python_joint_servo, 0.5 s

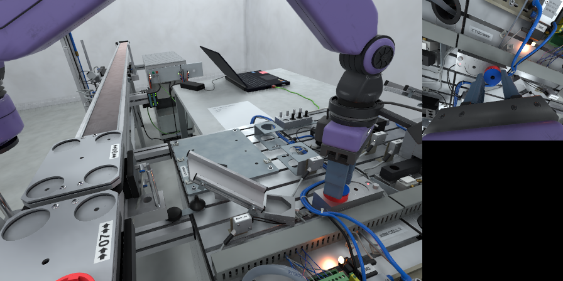R joints 14 -10 59 76 0 45 -125, 600 -67 64, 0 0 -100, -86 -51 0, 38. Camera 311 -328 348, 22 85 -48, 95 -29 -8
arm.servo_j([0.249, -0.176, 1.037, 1.325, 0.001, 0.780, -2.184])
arm.gripper.move(0.038)

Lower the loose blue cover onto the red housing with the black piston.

arm.servo_j([0.249, -0.176, 1.043, 1.324, 0.001, 0.776, -2.185])
arm.gripper.move(0.053)
